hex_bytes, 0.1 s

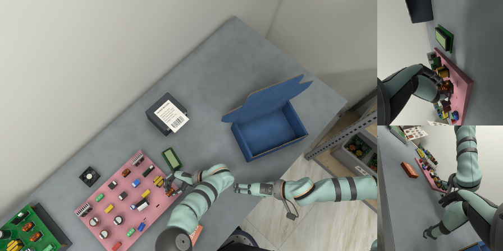R 198 1038 121, -33 94 7, -93 -34 16, 67, tips 12 -1 105, 18 79 105, 4 79 105. L -67 1043 127, -56 60 -57, 71 0 -70, 10, tips 14 -27 105, 18 -49 105, 4 -50 105. Base. Camera 1096, 0 94 33, 100 0 0

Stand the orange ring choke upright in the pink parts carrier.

80080080080080080029F80080080080080080080080080080F7F68127E67F97F1FFF800800800800800800800800800800800800
